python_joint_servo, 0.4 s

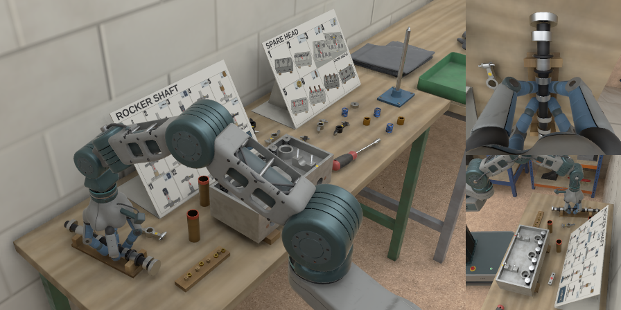R joints 27 -27 55 69 0 56 -41, 700 -77 36, 0 0 -100, 76 65 0, 27, tips 0 -23 158, 23 0 158, 0 23 158, -23 0 158. Torso joints 593. Base. Camera 38 570 908, 38 -73 -57, -89 -46 -1
arm.servo_j([0.471, -0.468, 0.952, 1.213, 0.003, 0.977, -0.715])
arm.gripper.move(0.027)
arm.move_thumb(0.000, -0.023, 0.158)
arm.move_index(0.023, 0.000, 0.158)
arm.move_middle(0.000, 0.023, 0.158)
arm.move_ring(-0.023, 0.000, 0.158)
torso.move(0.593)
base.move(0.000, 0.000, 0.000)

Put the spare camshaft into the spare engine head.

arm.servo_j([0.471, -0.469, 0.947, 1.213, 0.003, 0.980, -0.714])
arm.gripper.move(0.010)
arm.move_thumb(0.000, -0.007, 0.149)
arm.move_index(-0.002, 0.000, 0.143)
arm.move_middle(0.000, 0.000, 0.144)
arm.move_ring(0.001, 0.000, 0.143)
